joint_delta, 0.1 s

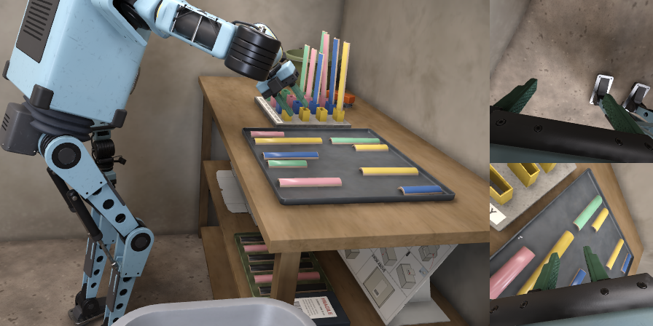R joints 66 76 -62 134 31 -90 22, 432 -417 925, 51 -41 -76, 41 -65 63, 41. L joints 40 28 -115 49 -162 17 -86, 143 322 378, 1 0 -100, 1 -100 0, 110. Torso joints 447. Base. Camera -475 -1332 1287, 58 72 -39, 80 -60 7

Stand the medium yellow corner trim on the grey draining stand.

R432587520521519609758500 L500500499499501499500500 B500500500
